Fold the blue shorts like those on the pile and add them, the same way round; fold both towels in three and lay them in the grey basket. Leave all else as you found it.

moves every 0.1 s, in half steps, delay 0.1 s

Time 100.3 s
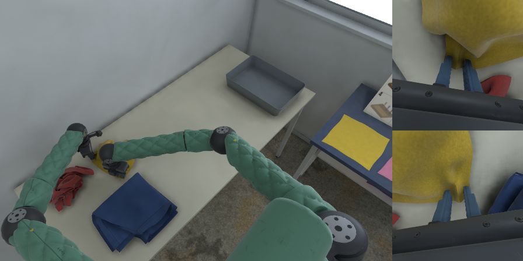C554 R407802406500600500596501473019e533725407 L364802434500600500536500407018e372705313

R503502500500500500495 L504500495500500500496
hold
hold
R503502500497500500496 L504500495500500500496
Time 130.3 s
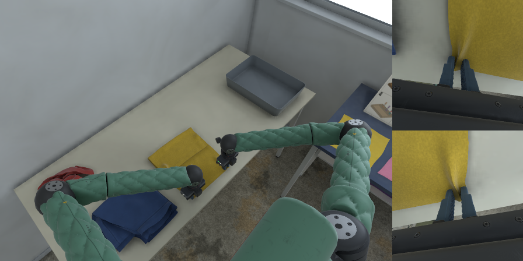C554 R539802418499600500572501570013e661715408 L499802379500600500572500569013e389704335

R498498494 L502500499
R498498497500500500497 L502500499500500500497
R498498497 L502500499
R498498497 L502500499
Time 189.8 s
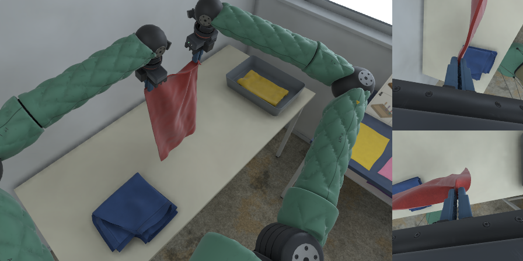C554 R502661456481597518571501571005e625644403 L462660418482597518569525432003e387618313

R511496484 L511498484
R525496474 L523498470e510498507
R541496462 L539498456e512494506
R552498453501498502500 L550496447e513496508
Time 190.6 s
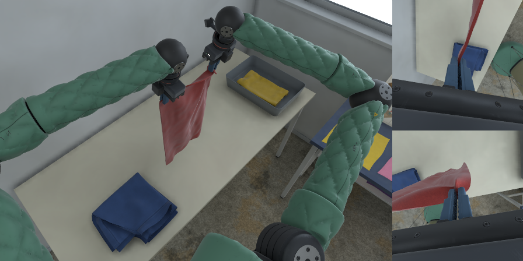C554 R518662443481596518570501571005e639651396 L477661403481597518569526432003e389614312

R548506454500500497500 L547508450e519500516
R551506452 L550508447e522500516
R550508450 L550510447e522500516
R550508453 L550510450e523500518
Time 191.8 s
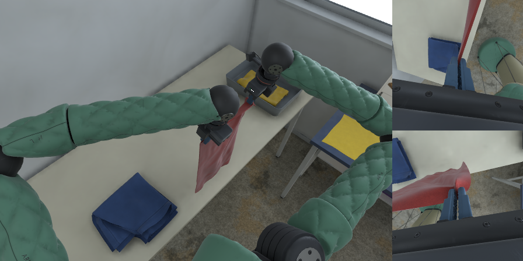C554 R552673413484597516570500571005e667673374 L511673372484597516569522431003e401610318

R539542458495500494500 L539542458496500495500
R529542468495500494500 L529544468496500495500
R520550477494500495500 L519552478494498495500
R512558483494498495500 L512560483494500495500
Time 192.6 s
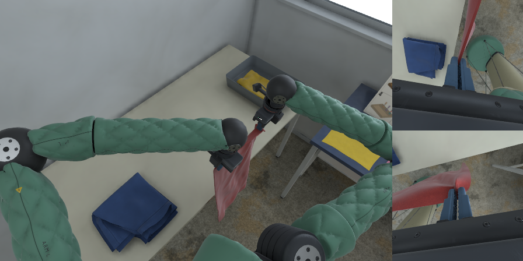C554 R562699403492599508570500571005e677686359 L521699362491599508570512430003e405622327

R494556502495500494500 L493558500495500494500e492550519
R484550512494500495500e487492520 L481552512495500494500
R469544526495500496500e481484534 L469546526495500494500
R459542536498500497500 L459542536496500495500
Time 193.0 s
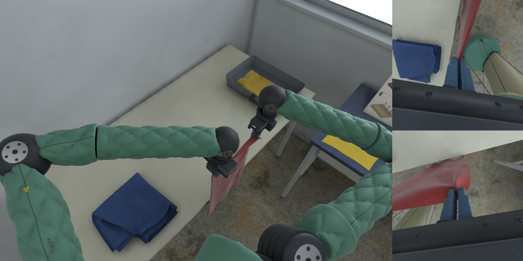C554 R560712405496600504570500571005e677686359 L519712364495600504571506429003e402632330

R454540542496500495500 L454540542496500495500
R451534544496500495500 L451538544496500495500
R452532543498500497500 L452534543498498497500e474540499
R454532542 L456532541499500498500e480534500
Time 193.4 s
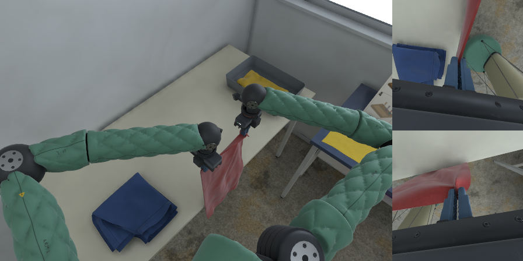C554 R550721415499600501570500571005e669680371 L509721374499600501571501429003e394642329

R457530540500500500500 L457530540499500498500e482532499
R456528538 L456530538
R454524539 L456526541
R452524543e447472550 L452524543
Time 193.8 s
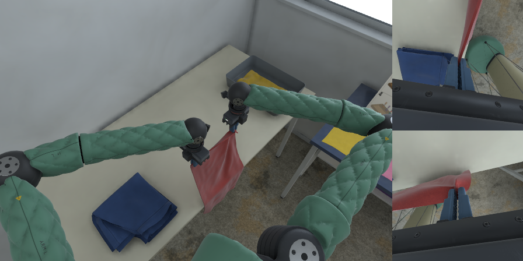C554 R540729425500600500570500571005e660675381 L499729383500600500571500430003e389648328

R452524543 L452526543
R452522543 L452524543e494526502
R452524543 L452522543
R454520542 L454522542
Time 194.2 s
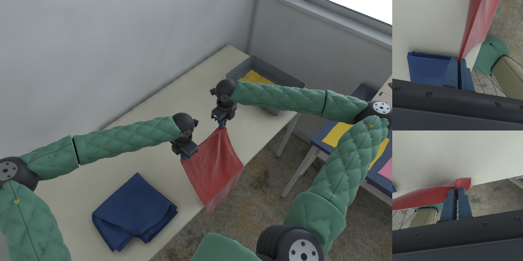C554 R530735435500600500570500571005e650669391 L489735394500600500571500430003e385653327

R452522543 L452524543
R451522544 L451524544e498528504
R451524542 L452524543
R452524543e430490543 L452524543
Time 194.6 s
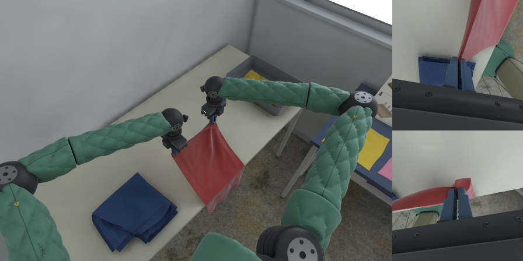C554 R519740446500600500570500571005e638667400 L478741404500600500571500430003e383657326

R454524542503500500500 L454524542501500502500
R452522543504500502500 L454524542504500502500
R452524543505500504500 L454526542505500504500e507526510
R454522542 L454526542e511522512
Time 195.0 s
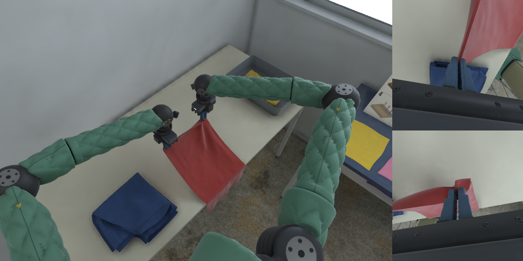C554 R509747456499600501570500571005e626665407 L468747414499600501571501430003e381662326

R454522542502500503500 L454524542502500503500
R452526543502500503500 L452526543502500503500
R452526543505500504500 L452526543504500502500
R452526543e429512528 L452526543504500502500
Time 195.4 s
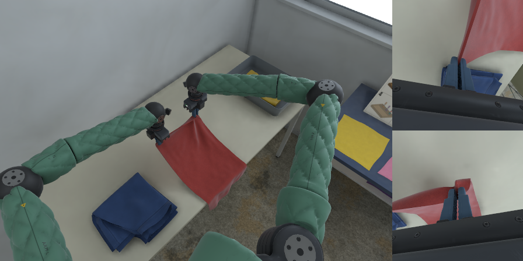C554 R499753466497600503570500571005e615666413 L458753424497600502571504430003e382666327

R454524542504500502500e429508525 L454524542504500502500
R452524543505500504500e426512525 L452524543505500504500
R454524542 L452524543
R454524542502500503500 L454524542502500503500e528532521
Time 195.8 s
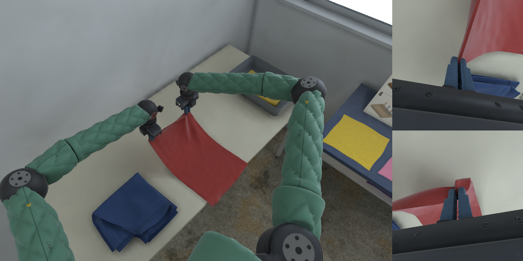C554 R489760476495600505570500571005e602667417 L448760435495600505571507430003e383671328

R462518533502500503500e436522518 L464520532502500503500
R476512521 L477512522
R487500510 L487502510
R497500500503500500500
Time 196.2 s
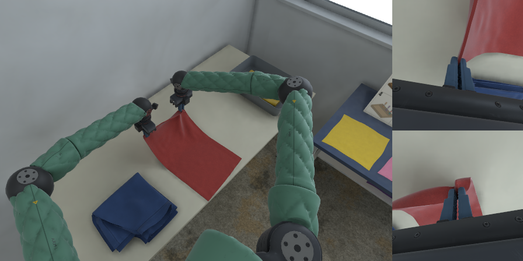C554 R481764483494600506570500571005e593670420 L441764442494600506570508430003e386673330

hold
hold
hold
hold
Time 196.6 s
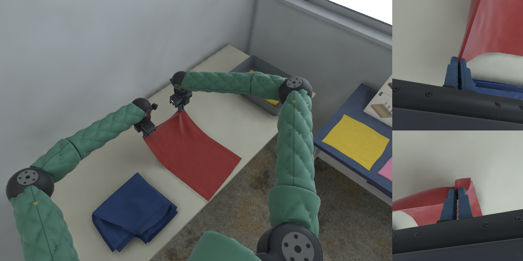C554 R481764483494600507570500571005e592670420 L441764442494600506570509430003e386674330

R498498497 L497498500
R496498498 L497498500
R499496498
hold
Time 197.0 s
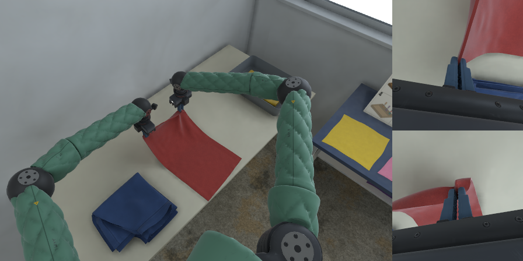C554 R481764483494600507570500571005e591670421 L440764442494600506571509430003e386674330

hold
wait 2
R499496498 L499498498
R496498501 L494498502501500502500
R492500503501502502500 L490500507504502502500
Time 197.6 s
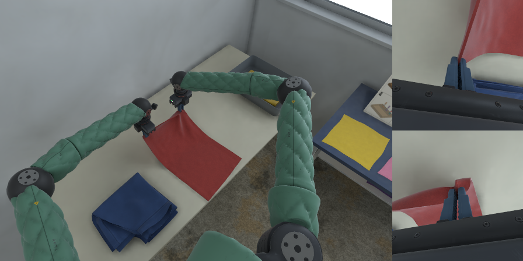C554 R481764483494600507570500571005e592670421 L440764442494600506570509430003e386674330

R489502508502504503500 L485502514504504502500
R487504512505504504500 L482504519505504504500
R486504515505504504500 L481504522505504504500
R488502514504504505500 L480504520505504504500
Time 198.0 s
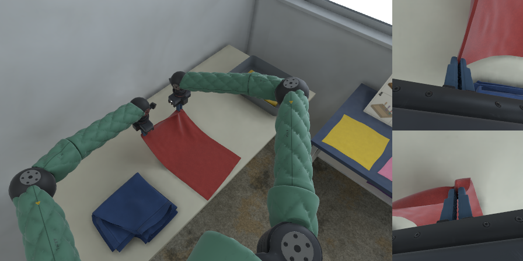C554 R479766486492599509572500570005e590672421 L437766446492599509569512428003e387675331

R485502514504504505500 L480504520504504505500
R485504514505504504500 L480504520504504505500
R489502508505504504500 L485502516505504504500
R492500506 L487500510
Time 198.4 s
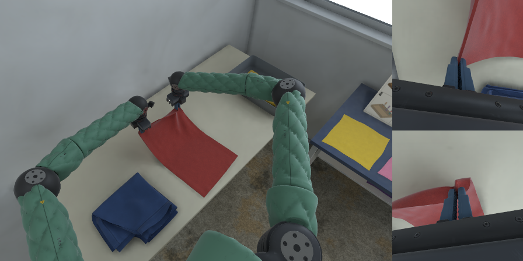C554 R476767490489599512574500567005e587673422 L433767451490599511566515427003e389677332

R496498501501502502500 L492498503
R499496498 L499496498501500502500
L500496497
hold
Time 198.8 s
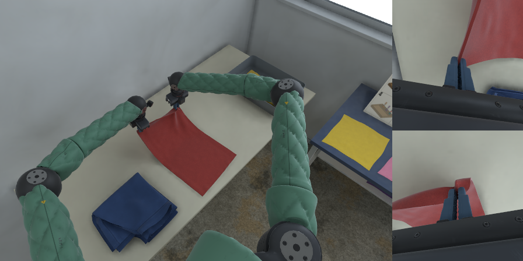C554 R475768491488598513575500566005e587674422 L431768453489599513565517426003e389678332

hold
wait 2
R499494496
hold
hold
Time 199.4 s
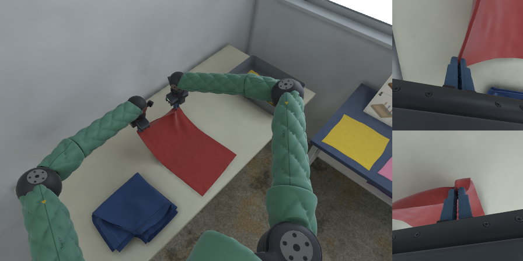C554 R475768491488598513575500566005e586674422 L431768453488598513565517426003e389678332

hold
R502506493e478510504 L504506492
R506516491499498498500 L509516486503498500500
R508524487498494497500 L516526481504496502500
R512528483498494497500 L519528476504494505500
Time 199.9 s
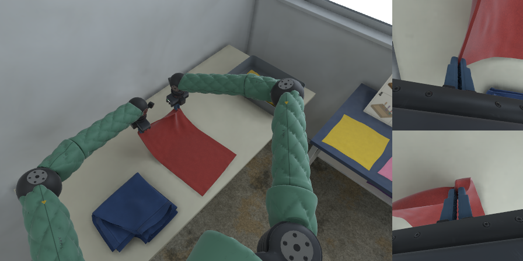C554 R475770490489599512575500567005e586674422 L433770452488598514566518427003e389679332

R516520481498494497500 L526520471504494505500e517516512
R519510478499494498500 L527510470505494504500e512504509
R520500477500494500500e498508501 L529500468506494505500
R524496475500494500500 L530496467506494508500
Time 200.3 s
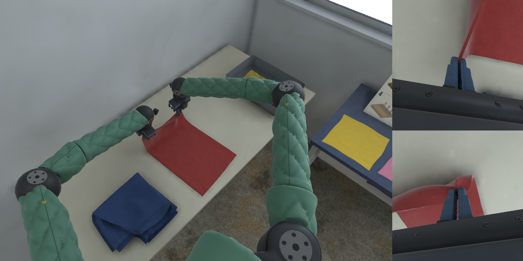C554 R478775487490599510571500570005e589677421 L437775446485597516568522430003e388678332

R525492474500496500500 L535496466506496508500
R528500471499496498500 L535500464508496507500
R527496472500494500500 L534496465508494507500
R528496471500494500500 L532496466505494506500
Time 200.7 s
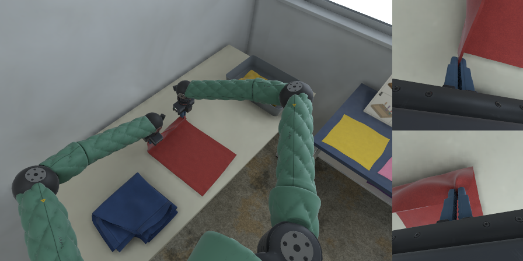C554 R484775481490599510569500573005e595675420 L445775440479595520569530434003e388674332

R527498472 L533500468506496508500
R528500474500498500500 L533500468509496508500
R528502471500496500500e510506497 L533504468509498508500
R530506473e512504496 L533506470507498510500
